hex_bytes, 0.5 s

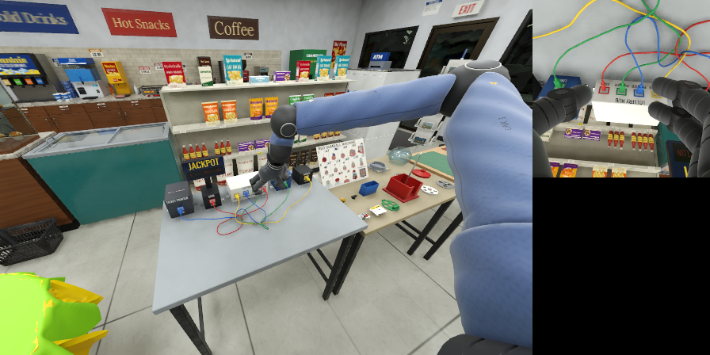R 7 469 635, -14 88 45, -93 4 -37, 64, tips 0 -44 171, 15 43 172, -15 43 172. Base. Head -14 33. Camera 686, 0 55 83, 100 0 0

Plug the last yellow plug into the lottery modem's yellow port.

done
